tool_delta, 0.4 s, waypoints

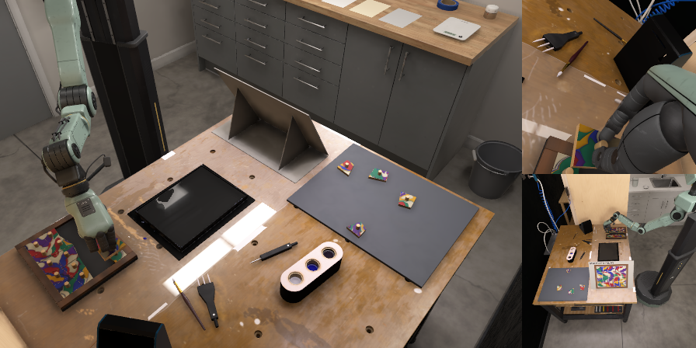R -407 920 689, 0 100 0, 55 0 -84, 1, tips 20 40 149, 22 68 150, 8 52 86, -13 49 77. Base. Camera 1027, 0 69 72, 100 0 0

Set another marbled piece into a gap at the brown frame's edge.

R457487549500500500499t500502500i500498499m500500500r500500501
